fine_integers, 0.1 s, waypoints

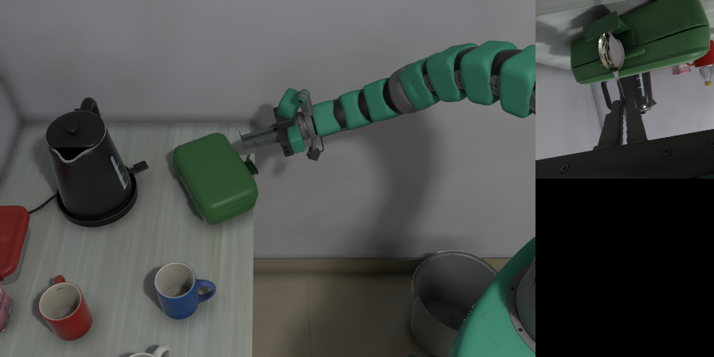R 733 -9 117, 59 76 -27, -79 61 -1, 7. Camera 77 594 1083, 44 -45 -78, -71 -70 0
73348,-852,11667,-8356,16996,6220,659

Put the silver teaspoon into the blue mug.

73357,-877,11620,-8363,16991,6224,39
